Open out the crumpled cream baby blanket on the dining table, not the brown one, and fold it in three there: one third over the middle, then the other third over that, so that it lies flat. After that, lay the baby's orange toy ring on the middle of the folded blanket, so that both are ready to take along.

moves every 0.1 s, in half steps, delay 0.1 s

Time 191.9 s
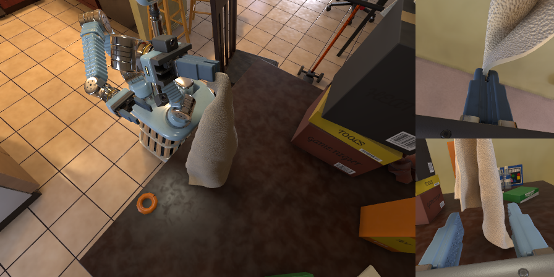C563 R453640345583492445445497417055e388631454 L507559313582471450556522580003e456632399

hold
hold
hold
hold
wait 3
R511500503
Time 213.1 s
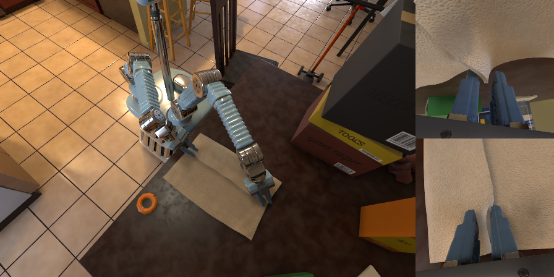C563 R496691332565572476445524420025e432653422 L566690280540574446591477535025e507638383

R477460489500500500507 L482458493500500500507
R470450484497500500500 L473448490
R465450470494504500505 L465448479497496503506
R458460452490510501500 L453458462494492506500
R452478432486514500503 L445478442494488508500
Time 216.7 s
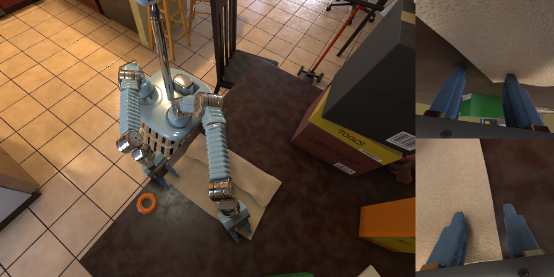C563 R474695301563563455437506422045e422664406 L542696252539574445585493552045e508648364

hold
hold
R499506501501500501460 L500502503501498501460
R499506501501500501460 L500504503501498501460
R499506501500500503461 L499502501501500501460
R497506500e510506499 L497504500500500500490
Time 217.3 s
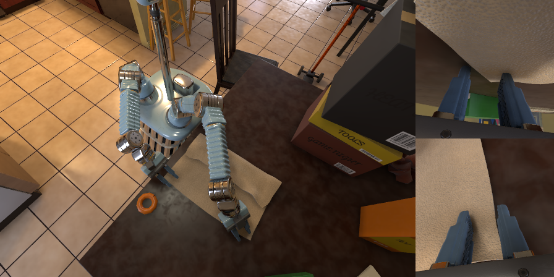C563 R475695301563563455438507422026e422664406 L542696252540574445585493552028e508648364

L499504499499500501492
L504504501501500501493
L504504501501500501491
R499506501501500501500 L500506500501500501495
L501504501500500500495
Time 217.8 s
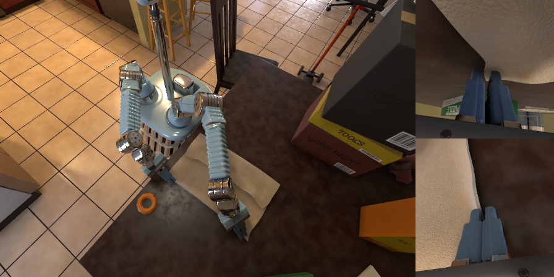C563 R475695301563563455438507422005e423665406 L542695252539574445585493552009e508648364

hold
L503506500
hold
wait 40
L503502500501500501506
L503500500501500501510
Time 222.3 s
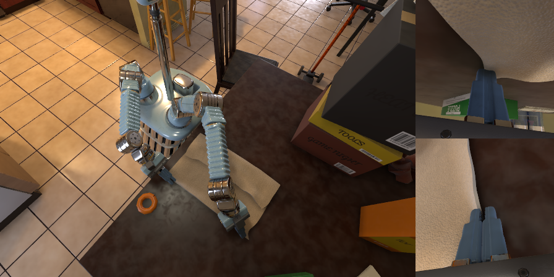C563 R475695301563563455438507422005e423665406 L542695252539574445585493552000e508648364

L501494501
L499488501501498499515
L499484501501494499500
L497484500500490500516
L497488500500488500500
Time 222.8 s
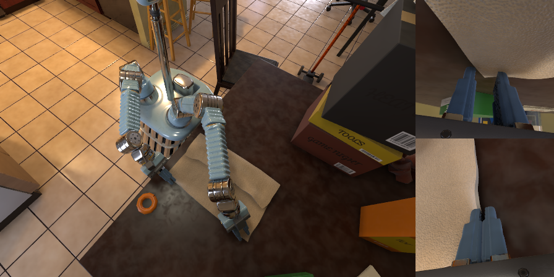C563 R475695301563563455438507422004e423665406 L542694252540574447584493554031e508649363

L497494500500486500507
L496496501500488500500
L497498503500492500500
L499496501500496500500
hold
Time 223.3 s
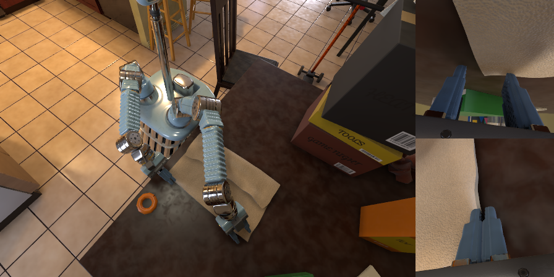C563 R475695301563563455438507422004e423664406 L541693252545575451579493561045e506650361

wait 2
L501498501
L501500499499500501500
L503504497497500503500
L503508497
L501510499499500501500
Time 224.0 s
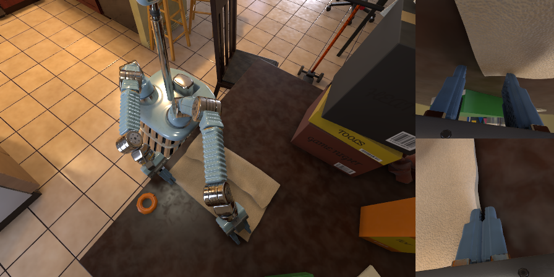C563 R475695301563563455438507422004e423664406 L542694251545575450579494562045e507650360

L501510499497500500500e508506497
L500506500
L501506501
hold
hold
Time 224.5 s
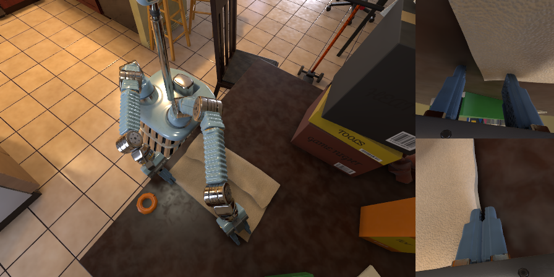C563 R475695301563563455438507422004e423665406 L542696251545574449578495562045e508651360

hold
L500506500500500503460
L500506500500500503460
L499506501501500501460
L497506500501500501490
L499508501501500501492
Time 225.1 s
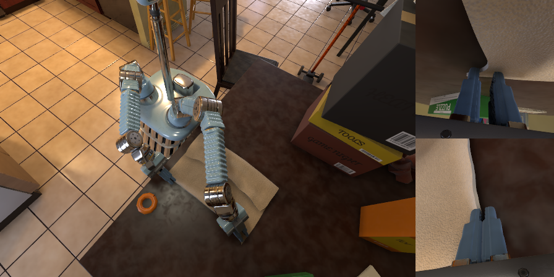C563 R475695301563563455438507422004e423665406 L542696251545574449578495562010e508651360

hold
L503506503501500501482
hold
hold
hold
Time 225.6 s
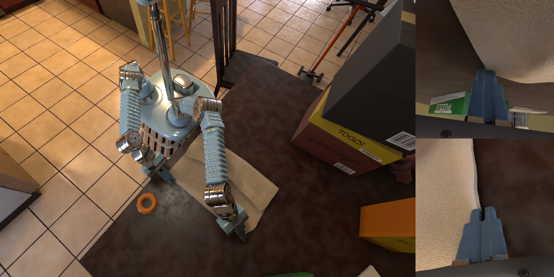C563 R475695301563563455438507422004e423665406 L542695251544574449578495562000e508651360

hold
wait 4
L500508500501500501510
L500504500501500501506
L500500500501500501510
L500492503
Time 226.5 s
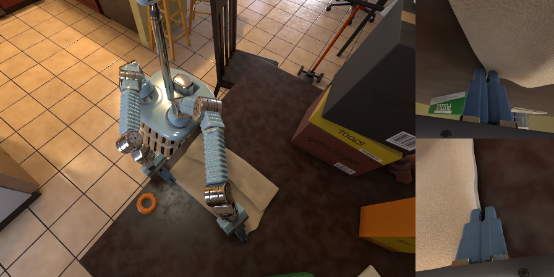C563 R475695301563563455438507422004e423665406 L542695250544574449578496562003e508651360

L500484503500500500513
L501478504
L501480504500498500516
L503486508
L504494510500496500518
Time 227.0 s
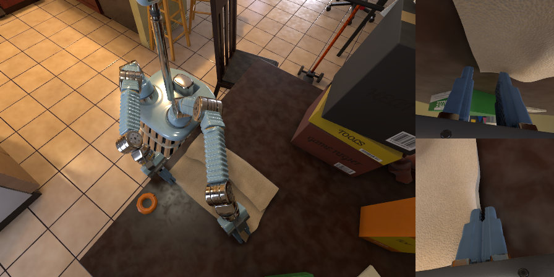C563 R475695301563563455438507422004e423665406 L542693251544574450578496562036e508651360

L506496511
L504498510500496500516
L504496510
L503498508500498500505
L503498508500498500500
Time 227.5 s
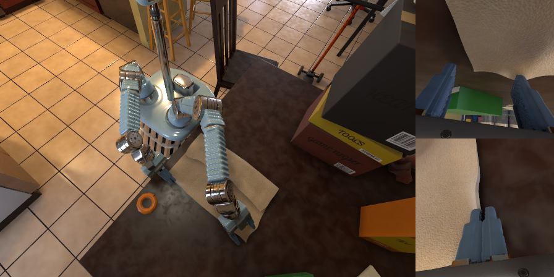C563 R475695301563563455438507422004e423665406 L543692253545575451576496564068e507650361

L503498506
hold
hold
hold
L499500501
L496502501
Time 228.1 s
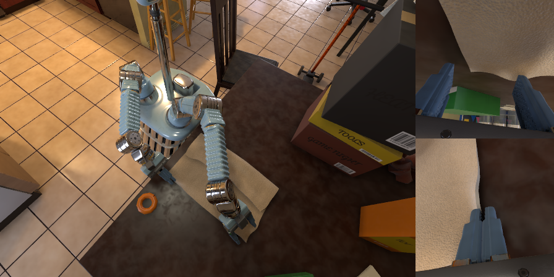C563 R475695301563563455438507422004e423665406 L544693254546575452576496565073e507649362

L494506500
L494508500
L494510500
L497510500
L497508500
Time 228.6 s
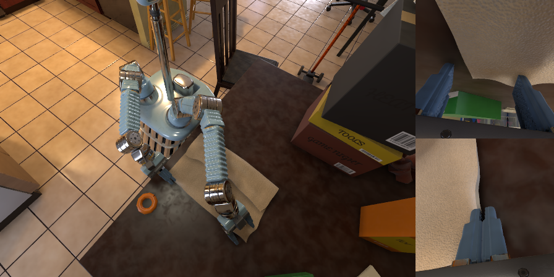C563 R475695301563563455438507422004e423665406 L543695253546575452576496565073e507650362

L499506501
hold
hold
L499504501499498501493
hold
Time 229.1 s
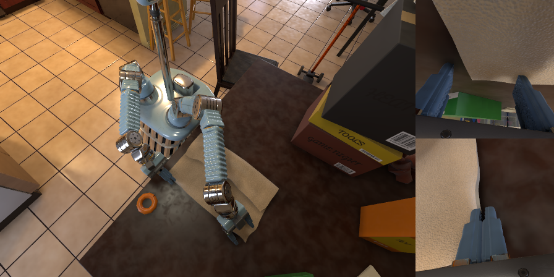C563 R475695301563563455438507422004e423665406 L543696253546574451576495565071e507650361

L497504500500500503500
hold
L499504501500500503486
hold
hold
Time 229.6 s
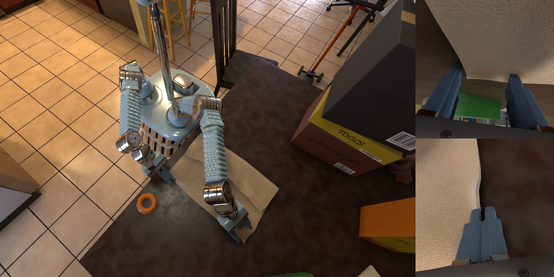C563 R475695301563563455438507422004e423665406 L543696253547574452575495566053e507650361

hold
L497504500500500503490
L497504500500500503490
L499504499500500503495
hold
L497504500499502501490
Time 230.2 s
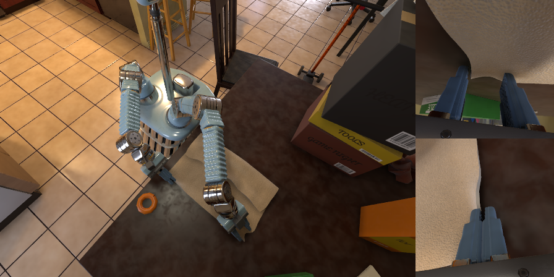C563 R475695301563563455438507422004e423665406 L543696253547574452575495566040e507650361

L497506500499502501490
L497506500500500503495
hold
L497506500500500503490
L497506500500500503490
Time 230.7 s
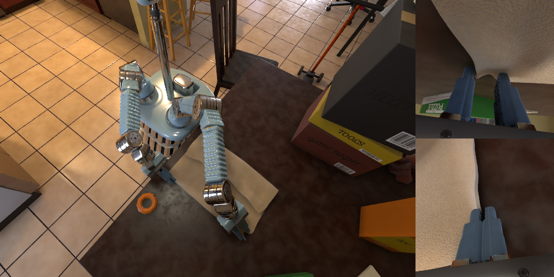C563 R475695301563563455438507422004e423665406 L543696253547574452575495566027e507650361

L499506499501500501495
hold
hold
hold
L497506500499502501493
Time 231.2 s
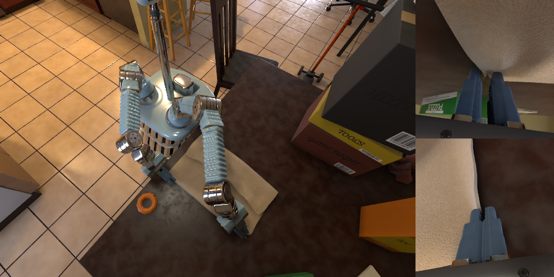C563 R475695301563563455438507422004e423665406 L543695253547574452575495566013e507650361

L497506500499502501493
hold
hold
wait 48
R501498507499500504500 L501498504501502504500
R508486514496498507500 L506488509499506507500
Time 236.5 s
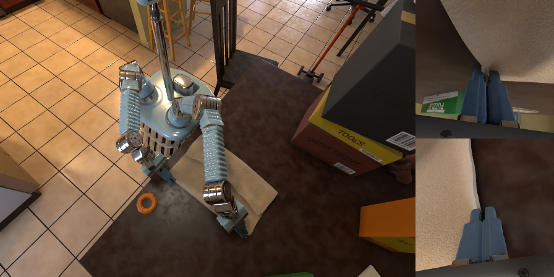C563 R475695301563563455438507422004e423665406 L543695253547574451576495565006e507649362

R518468527493494510500 L514470520497508508500
R524450538491490511500 L521452530494506508500
R531438548489484511500 L525442537493500510500
R535438552487480510500 L530444541491492511500
R541446558489472508500 L531452545491486511500
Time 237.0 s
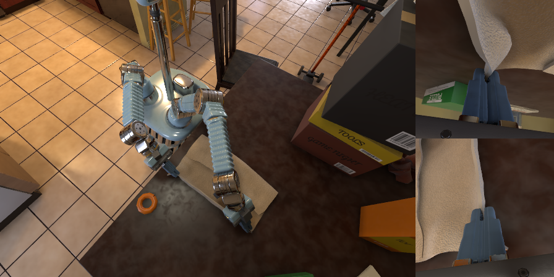C563 R479687308562565455443498418003e425660412 L546688258540575447578502562004e508646368

R544452564489468508500 L534460548493482510500
R546462569489462508500 L535470552493480510500
R549474572489460508500 L538478555493478510500
R549488572490462507500 L538490555491480508500
R549502572491468508500 L538502555493482507500
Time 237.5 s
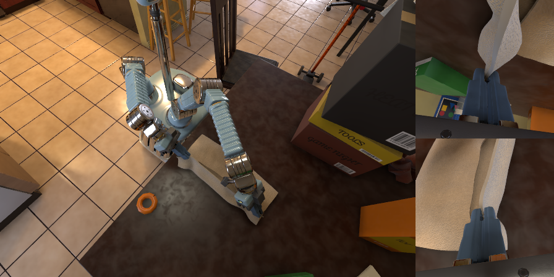C563 R491677323568566467469485406003e427654417 L555680270541575448567513573004e507641377

R548516571494472511500e525488528 L537512554496484507500
R548524568494474511500e527492527 L535518552496484507500
R544532561496474510500e523496520 L532524547497486506500
R534534554497476508500 L528526543499488504500
R528536545499474507500 L523526534500492506500
